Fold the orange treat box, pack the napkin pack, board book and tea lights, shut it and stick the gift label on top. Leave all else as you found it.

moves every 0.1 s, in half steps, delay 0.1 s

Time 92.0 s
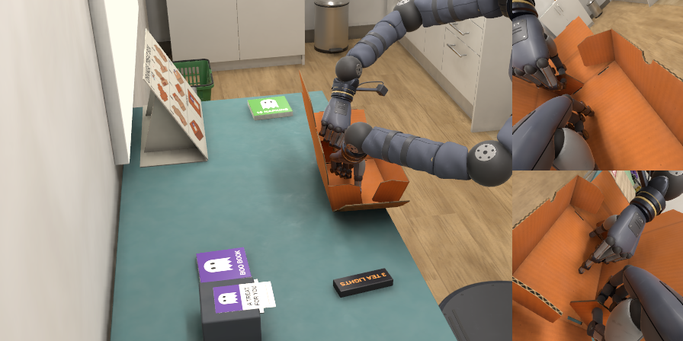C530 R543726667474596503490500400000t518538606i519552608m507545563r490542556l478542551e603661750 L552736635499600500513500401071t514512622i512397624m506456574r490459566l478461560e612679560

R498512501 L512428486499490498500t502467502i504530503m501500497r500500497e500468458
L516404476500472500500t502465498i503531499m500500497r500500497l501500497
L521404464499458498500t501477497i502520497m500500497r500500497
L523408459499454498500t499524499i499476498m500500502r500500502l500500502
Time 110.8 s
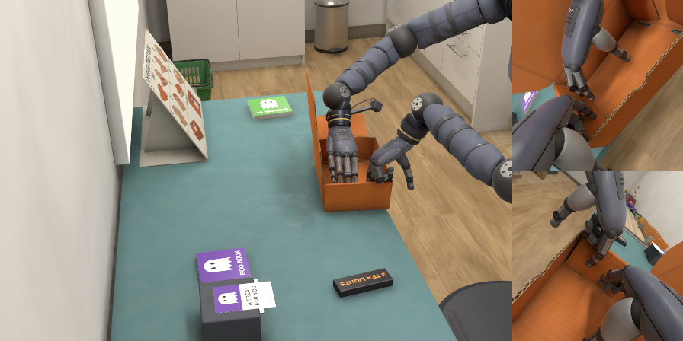C530 R550732635501599483504483401094t515492624i521601625m504601625r488601621l472601604e594672726 L573726617512598483598485487057t515502625i515404625m506456574r490460566l479460559e622682547

R501520491
Rt500501500
L500514500501500496500
L501502504498502499500i499501500
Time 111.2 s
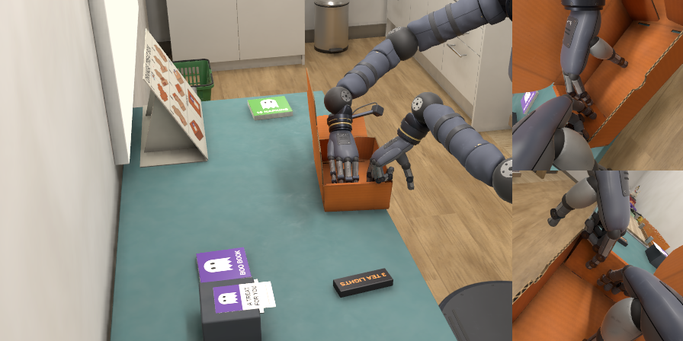C530 R550733633500599484504484401095t515491624i521601625m504600625r488601621l472601604e594673723 L573726617512598483598485487057t515502625i515404625m506456574r490459567l479460559e622682547

Rm500501500 L503482503504502505500
Rt500503501 L503448491527498513500r499500500e529484451
Rm500502500 L501432470548496515500i501499500r500501499e562474414
L491452442557498510500e588466398
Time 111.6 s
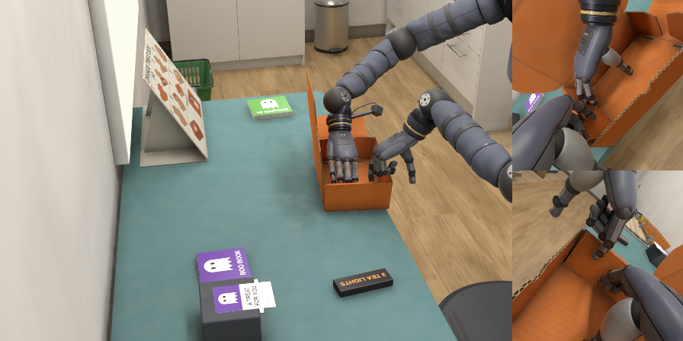C530 R550733633501599484504484401094t516492624i521601625m504601625r488601621l472601604e594672723 L574718616506600495599494486057t515502625i514405625m506456574r490459568l479460559e624681543

Rt499502500 L478488429555498502500e595464406
L465530442546498499500r500500499
L460566464534500496500
L457590484526500496500
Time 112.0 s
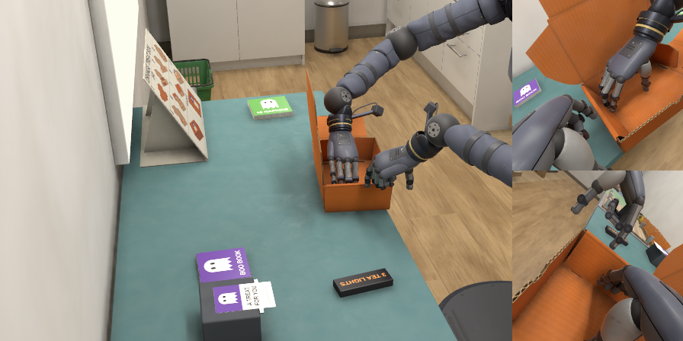C530 R550733632501599484504484401094t515492624i521601625m504601626r488601621l472601604e594672723 L569719605504595531599500486057t515502625i515404625m506456574r490460567l479461559e642674525

Rt500502501 L461590495520500498500
L475556508
L490518514
Rt499501500
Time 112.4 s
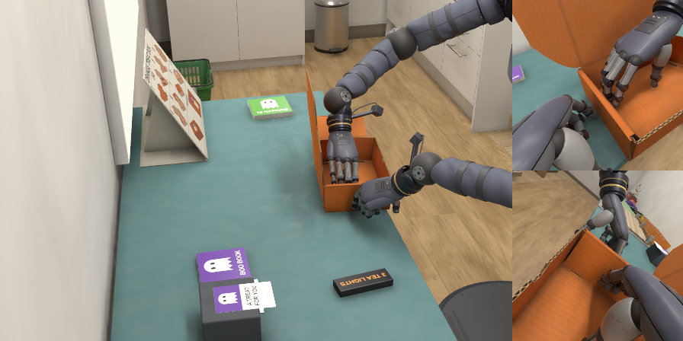C530 R550733632501599485504485401093t515493625i521601625m504601625r488601621l472601604e594672723 L562733605506590542599500486057t515502625i515404625m506456574r490460566l479461559e643679527

Rm500501499 L499502504
L498502501
hold
hold
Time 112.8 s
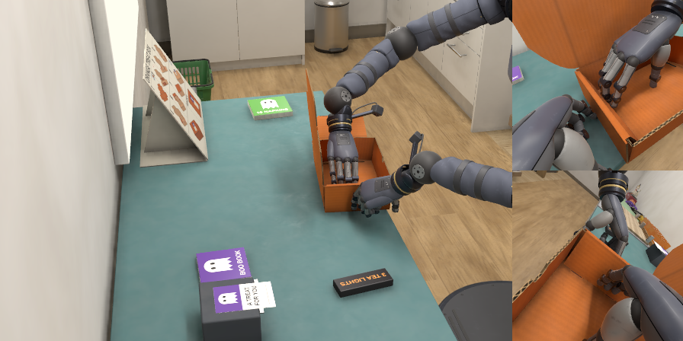C530 R550733632501599485504485401093t515493624i521601625m504601625r488601621l472601604e594672723 L562733606506591542599500486057t515502625i515404625m506456574r490460566l479461559e643680528

Rm500501500
L500500500
hold
L500500500
Rt499500500m500500501
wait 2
R501512498i500501500m499500500 L499502498
R502510487500498500500
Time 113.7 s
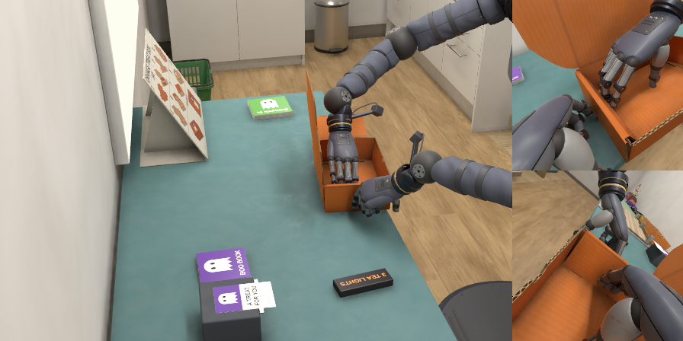C530 R550733632501599484504484401093t515493624i521601625m504601626r488601621l472601604e594672723 L563733606506591542599500486057t515502625i515404625m506456574r490460566l479461559e643680528

R502508480502498499500 L499500498
R502508480
R503508482t500503501 L501502504
R502508480500500500500t500504501m501504499 L500502508i503500501
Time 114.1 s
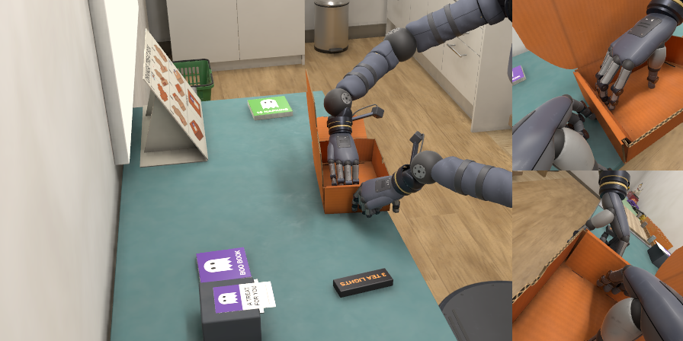C530 R550733629501599486504486401094t514490624i521599626m503598626r488601621l472601604e593672721 L563733605505591541599500487057t515502625i512404625m506456574r490460566l479461559e644679528

R503508482502500499500t500505501 L500502513
R503508482504498499500t501504501i500503499 L500500515i506500501
R505510482506498500500t501508502i500501500m500504500 L501502516
R505512482508498500500t501507502i500501500 L501502516i507499501
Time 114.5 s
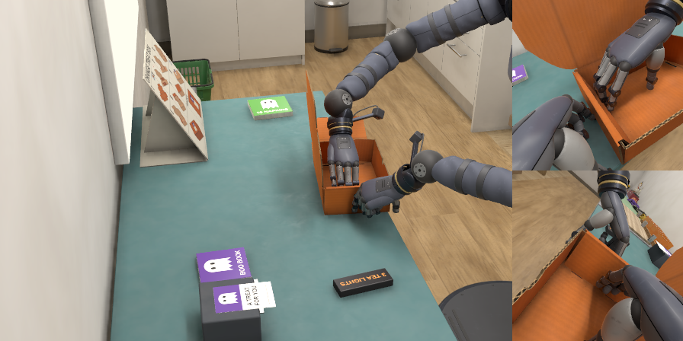C530 R550733628500599487504487401088t514493624i521596626m504594626r488600622l472601604e592672719 L562733605504591541599500488057t515502625i511405625m506456574r490460566l479461559e644680528

R505516482510498499500t500504501 L501502518i508499501
R505518482512498498500t500499500i500504499m500509499 Li509499501
R505516482510498499500i500506499 L502500520
R507514483508498498500 L503500522i510500500
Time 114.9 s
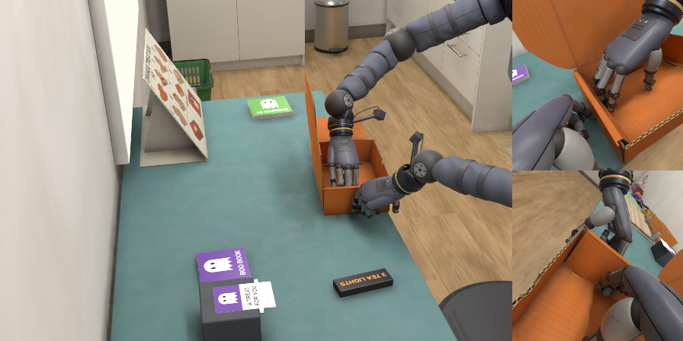C530 R549734627500600492503492400080t514496625i521594627m504588626r488596622l472601604e591671717 L562733604504591540599500489057t515502625i511404625m506456574r490460566l479461559e644680528

R508512485508496498500t501499499 Li511500500
R508512485 Li512499501
R507512483506498498500t501498499i500506498 L501500525
Li513500501
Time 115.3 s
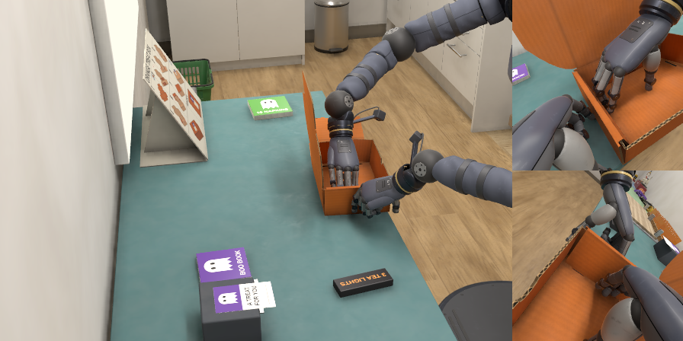C530 R549734627500600494503494400081t514495624i521594628m504588626r488597622l472601604e591670715 L562733604504591540600500490057t515502625i511405625m506456574r490460566l479461559e644680528

R507510483 Li514499501
R507510483501496498500 Li514499501
Li515499501
Li515499501
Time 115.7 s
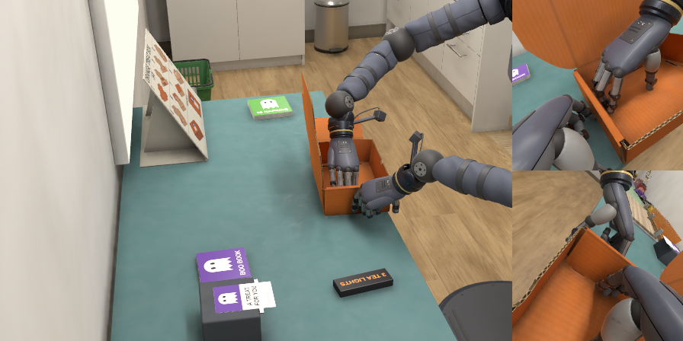C530 R549734626500600494503494400083t514493624i521594628m504588626r488596622l472601604e591670715 L562733604504592540600500490057t515502625i512405625m506456574r490460566l479461559e644680528

Li515499501
hold
Li515498501
R507508489499496498500 L503498518
R508508498493496498500 L504498501i515498500
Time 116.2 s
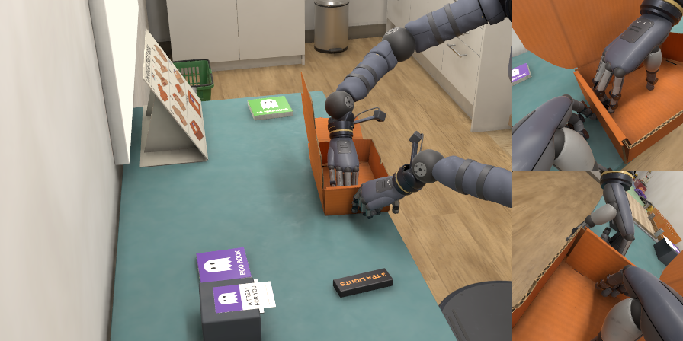C530 R549734626500600494503494400083t514492624i521594628m504588626r488596622l472601604e591670715 L562733604504592540600500491057t515502625i515405626m506456574r490460566l479461559e644680528

R507508502491498499500t502502501 L503498495
R505508509491498499500 L501496498i511498500
R503508510 L501496502i507497500
Li503496499
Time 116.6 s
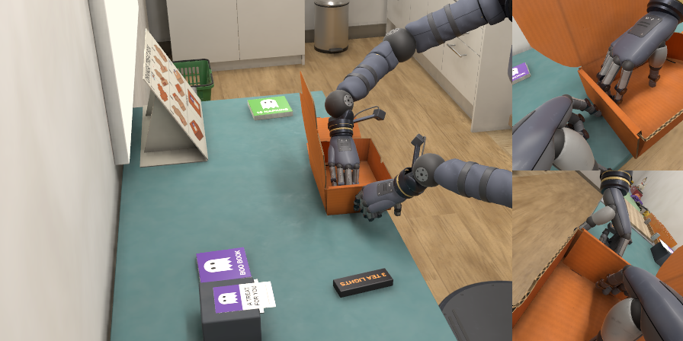C530 R550734627500599489504489401087t514493624i521596627m504593626r487601621l472601604e592672718 L563733602505591541599500488057t515502625i526406626m506456574r490460566l479461559e645678526

Li501496499
Li499496499
L497500505i498496499
Li497496499
Li497496499
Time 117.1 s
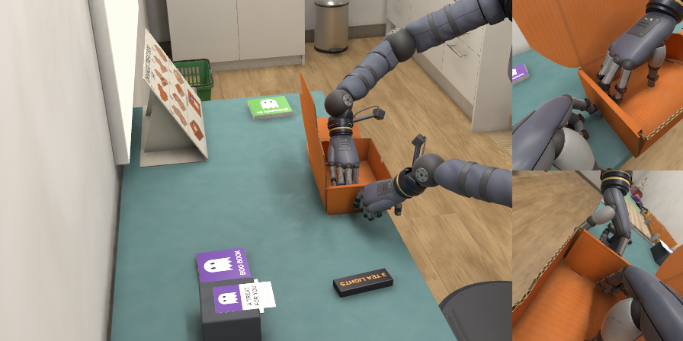C530 R550734628500599490504490401086t514493624i521596627m504594626r487601621l472601604e592672718 L563733602505591542599500487057t515502625i524404626m506456574r490460566l479461559e645678526

R509512501500494500500 L499496511502496499500i497498500
R518514503506486500500 L501490523502486499500i497499500
R521514500508486500500 L499490525500486500500i497501500
R515512493 L499496517i498499499
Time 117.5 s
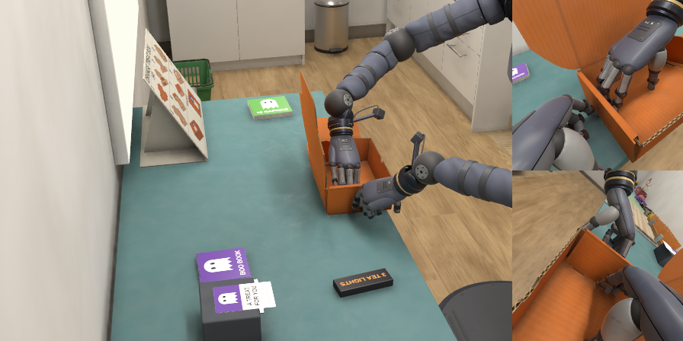C530 R551734628500600492509492401085t514495625i521596627m503594626r487601621l472601604e591671717 L563732604504590542600500491058t515502625i518404626m506456574r490460566l479461559e645680527

R509510489497496497500 L497500511i499497499
R509508487495498497500 L497504511
R508506485493498498500 L497508509i502495500
R508506485491496499500 L499510511
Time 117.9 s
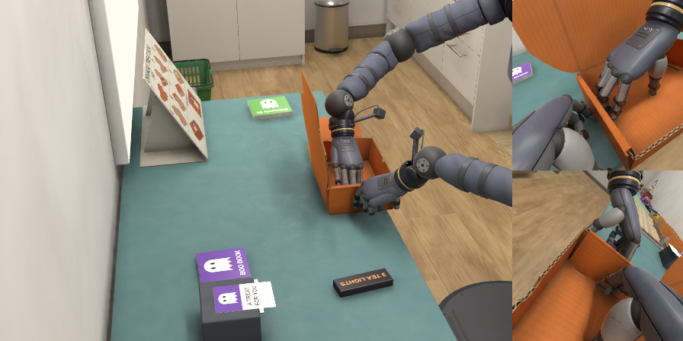C530 R552734628501600493510493401086t513493624i521596627m503591626r487599622l472601604e591671717 L563732606502591542600500495056t515502625i512407625m506456574r490460566l479461559e645682529

R508504485489496499500 L500508513i505496500
R508504485489498497500 L500508513i506497500
R508504485489498497500 L500510515i507498500
R508502485489496497500 L500510515i508498500
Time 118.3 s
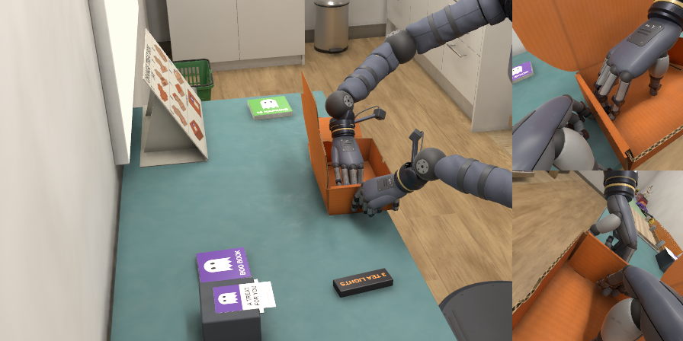C530 R552734627501599488510488401089t513489623i521596627m503589626r487597622l472601604e592673717 L562733606501591542600501496058t515502625i511403625m506456574r490460566l479461559e645683530

R508504485489496497500 Li509500501
R508504485489498499500 L503506516i509501502
R508504485491498499500e503506495 Li510503502
Li511503502
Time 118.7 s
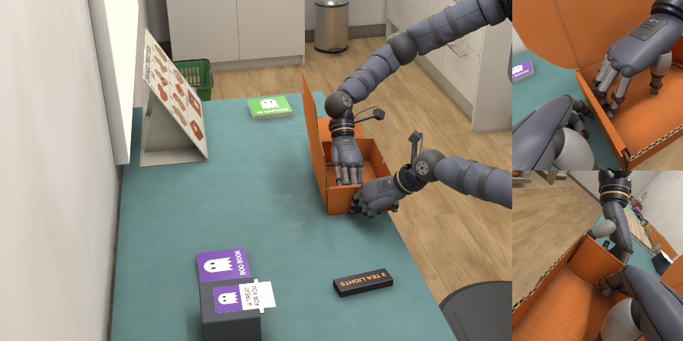C530 R552733626501599483510483402090t513487623i521595627m504589626r488597622l472601604e593674718 L562734606501591541600501497059t515502625i511401624m506456574r490460566l479461559e645683530

Li511505502
Li512505502
Li512506502
R504508493498500499500 L501502510i512507502
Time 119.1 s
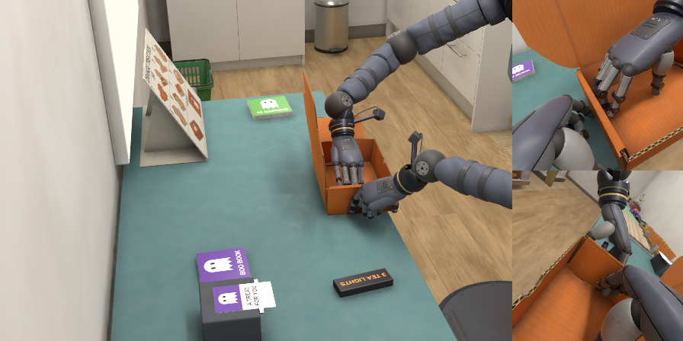C530 R552733625502598482510482402091t514487622i521595627m504589626r488597622l472601604e593674718 L562734605500591541600501497059t515502625i512401624m506456574r490460566l479461559e645683530

R500506500496506499500 L496500501i512507502
R495508506496512499500 L496500495510510499500i511508502
R492508509498516499500 L500498492520510498500
R492508509498518499500 L503498491529510498500e505472475
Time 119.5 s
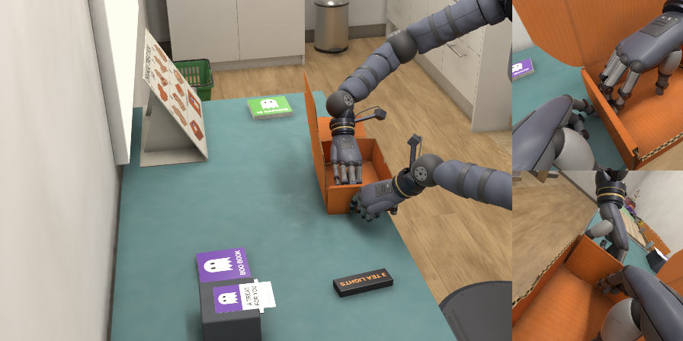C530 R551733627501598482504482402091t515489623i521596627m505593626r488601621l472601604e594674720 L561734603502589545600500495057t515502625i521405626m506456574r490460566l479461559e645682529

R494508506498518499500 L505500490533510498500i502503501e503470476
R495508504498514499500 L501500491525506499500i500501501e501478483
Rm500503500 Li498499500
L500502500502500499500i494497499
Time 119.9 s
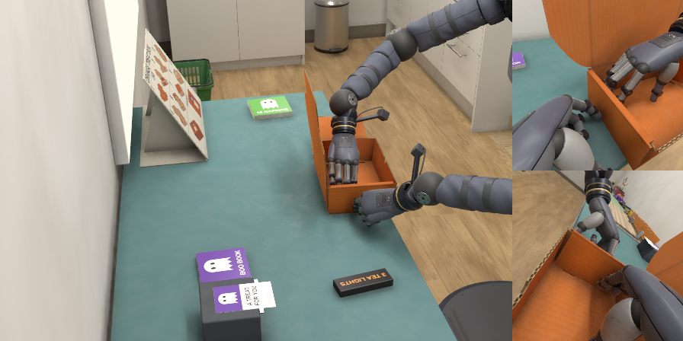C530 R550733628499598482493482402093t515490624i521596627m504600625r488601621l472601604e594673723 L562733602506579561600500491055t515502625i523408627m506456574r490460566l479461559e646677524

Rt500504501 L500502500i494496499
Rt500505501i500503499 Li494497499
R502510501t500502501i500505499
hold
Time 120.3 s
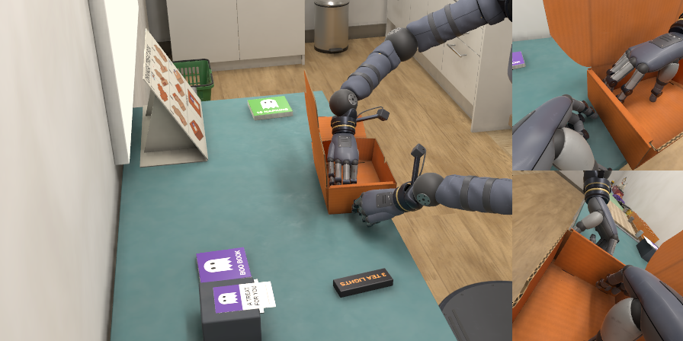C530 R550732628499598482493482402092t515491624i521596627m504601625r488601621l472601604e594673723 L562734602506579562600500491057t515502625i516404626m506456574r490460566l479461559e646676524

Rt500503501 L499500498
hold
hold
R502508501498504499500 L498502501
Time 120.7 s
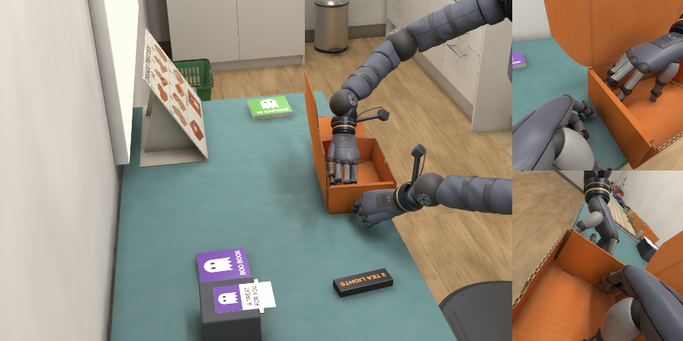C530 R550733628499598482493481402094t515491624i521600626m504601625r488601621l472601604e594673723 L562734602506579562600500491057t515502625i515404626m506456574r490460566l479461559e646676524

R508504500504520493500t500504501 L497504505502500499500
R515500500512540484500t501505501i500500499m500498500r500498500l500499501 L499504511
R517496495510550478500t502503500i500499499 L500502508502500501500
R517492493508552477500t501502500i500500499m500497500r500497500l500497501
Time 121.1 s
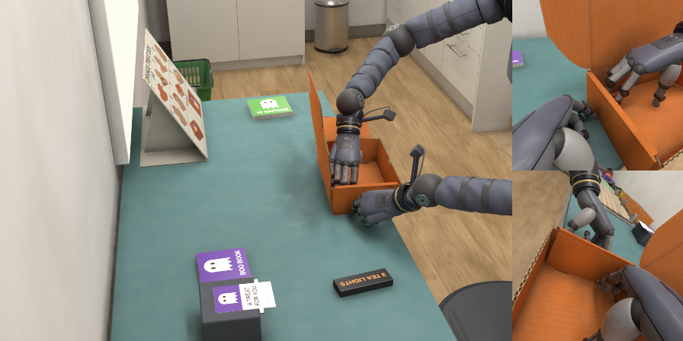C530 R552733628504599487472489405088t515495625i520597627m504600625r488600621l472600604e593670724 L562734603506578562600500491057t515502625i514404625m506456574r490460566l479461559e646677525

R515492489505552475500i501503498 Li501500500
R513494488501552477500t500501500i501505498m500498500r500498500l500499500
R510498486496552480500t500501500
R507500488491554484500t500503501i500508498r500498500l499502499
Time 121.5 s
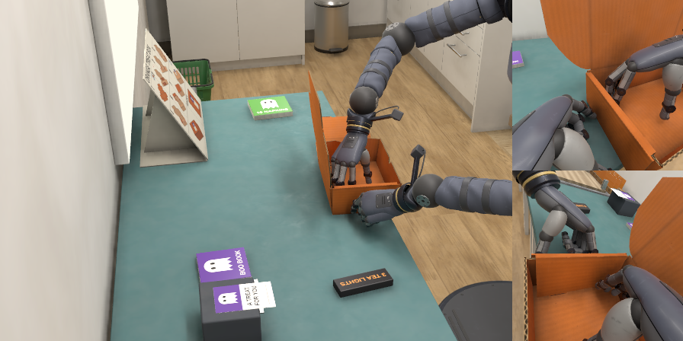C530 R555731625516598486436499423084t515497625i521593628m504597625r488598621l473594607e593670724 L562734603505578563600501491057t515502625i514404625m506456574r490460566l479461559e646677525

R507500488486554488500t500517501i500501500m500495500 L501500502i501500500
R504500486484552490500t501525501i500495501m500493500r500498500l499502499
R502502485483552493500t501534497i500487502m500491500e529544491
R499504484483554493500t502528494i500485500m500490499r500497500l499501500
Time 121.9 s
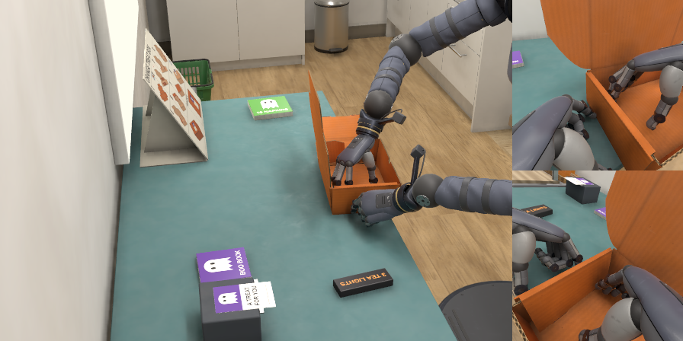C530 R556731622516594469411500454059t516517626i520591628m504591625r488595621l473592608e598678724 L562734603505578563600500491058t515502625i515404625m506456574r490460566l479461559e646677525

R497504482483554493500t499482499i501502497m500499500r500494500l499499501
R497502482484548496500t499468501i501513495m500506500r500498500l500502499 Li501501500
R497502489489530499500i502515495
Ri501510496l500502499
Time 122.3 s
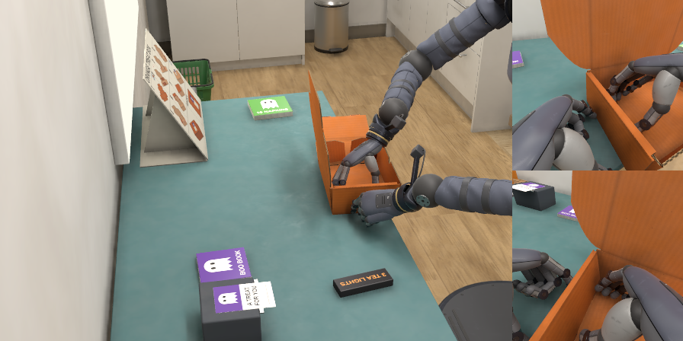C530 R555731618505589454401500489068t515508625i521591625m504590625r488592621l472593608e605689720 L562734603505578563600501491057t515502625i515404625m506456574r490460566l479461559e646677525

Ri501505498
R500500500500500500500t500499500l500499500
Ri501500501l500499501 Li501500501
Ri501499502l500499501
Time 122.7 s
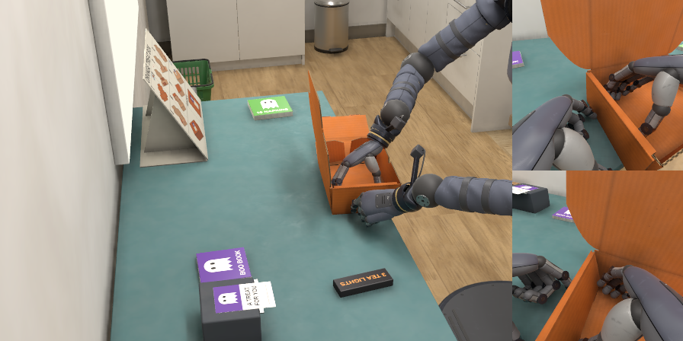C530 R555731618504588453400500492079t515501624i521597622m504592625r488592621l472593607e606690719 L562734603505578563600501491057t515502625i515405625m506456574r490460566l479461559e646677525

Ri501498502
R502500499i500497502l500501500 Li501500500
R506498498i500496501
Ri500496501
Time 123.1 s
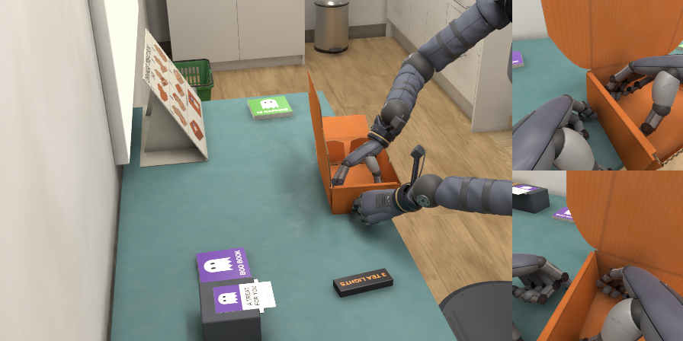C530 R555731618504588453400500492078t515501624i521596625m504592625r488592621l472593608e606690719 L562734603505578563600501491057t515502625i515405626m506456574r490460566l479461559e646677525

Ri500496501
R501500498i500496501
hold
Li500499499
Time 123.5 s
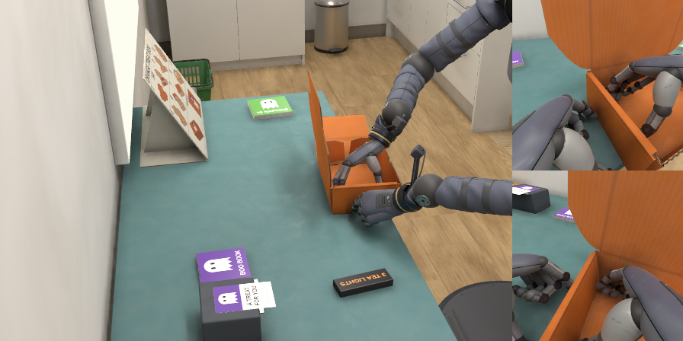C530 R556731617504588453400500492077t515501624i521593626m504592625r488592621l472593608e607690719 L562734603505578563600501491057t515502625i515405626m506456574r490460566l479461559e646677525

hold
R501506498507504504500i501498500 L502500501502500499500
R503516495518512511500 L508500498506498498500i500499500
R503516491519512513500 L510500497506498498500
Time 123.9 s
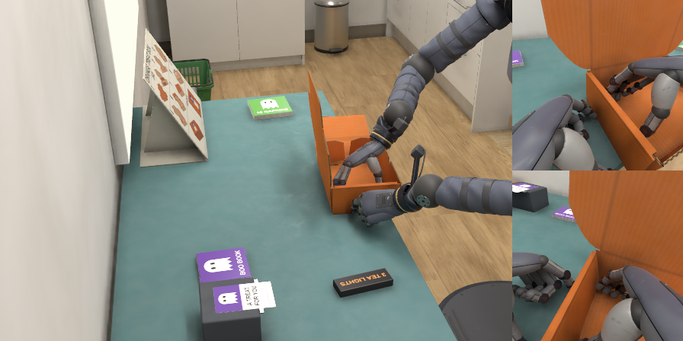C530 R556732617500590456400498495076t515501624i521591626m504592625r488592621l472593608e607691717 L562734604505577564600500491057t515502625i515404625m506456574r490460566l479461559e646677525

R503506489
R503502489502502501500i500501500 L501500502
R501502489 L498500507
R501502489i500502500
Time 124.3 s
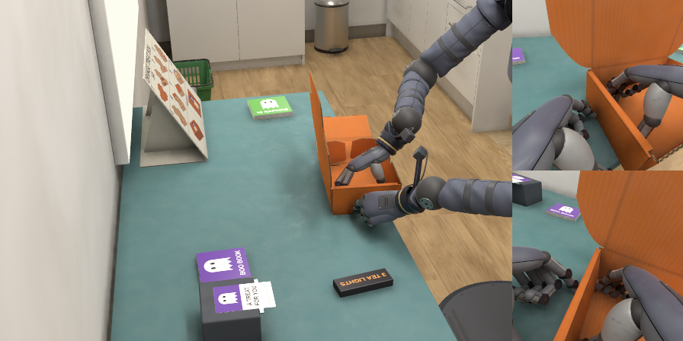C530 R556734615494593463400493499075t514501624i521591626m504592625r488593621l472593608e607693712 L563734603505576565600500492058t515502625i514403625m506456574r490460566l479461559e647677524

R502502487t501500500 L500502508
R502504485 L501504510502502499500i502501501
R502504485e495496489 Li503501501
R502506485t503499500 L502506512i504501501
